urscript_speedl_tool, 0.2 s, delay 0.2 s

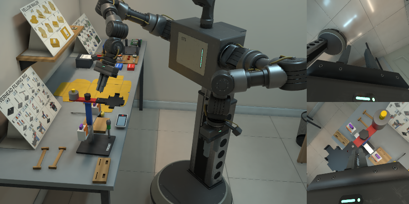R -228 687 1291, -30 87 -39, -80 0 60, 8. L 247 745 925, 0 100 0, -79 0 -62, 42. Base. Camera 1002, 2 50 86, 100 -4 0

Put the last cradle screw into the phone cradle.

speedl(in_tool([-0.005, 0.001, 0.008, 0.00, 0.00, 0.00]), a=5) # right
rq_move(254) # right
speedl(in_tool([0.000, 0.000, 0.000, 0.00, 0.00, 0.00]), a=5) # left
rq_move(158) # left
set_base([0.000, 0.000, 0.00])
